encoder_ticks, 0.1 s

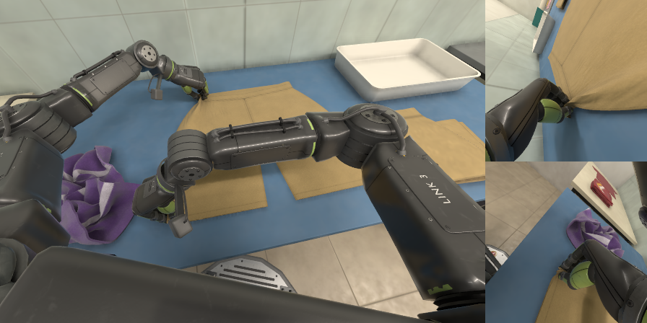R joints 82 -8 -92 104 79 -56 5, 213 214 796, 1 -4 -100, -31 95 -4, 0, tips 15 35 124, 21 50 125, 4 50 127, -13 47 121, -27 49 110. L joints 74 45 -71 64 103 -53 -69, 648 271 797, 35 5 -93, -33 94 -7, 0, tips 17 -44 124, 19 -60 124, 4 -51 127, -12 -49 122, -27 -51 109. Torso joints 282. Base. Head 10 55. Camera 92 14 1240, 56 10 -82, 17 -98 0
2978,1954,997,3226,2948,1410,2101,0,15,35,124,21,50,125,4,50,127,-13,47,121,-27,49,110,2885,2556,1236,2771,3223,1444,1263,0,17,-44,124,19,-60,124,4,-51,127,-12,-49,122,-27,-51,109,282,0,0,2048,2162,2674

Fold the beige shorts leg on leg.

2981,1954,1001,3228,2953,1407,2101,0,21,78,101,18,26,113,5,35,118,-13,46,121,-28,49,109,2887,2556,1234,2772,3220,1442,1267,0,21,-82,100,20,-41,116,5,-35,118,-12,-50,122,-27,-51,109,282,0,0,2048,2161,2674
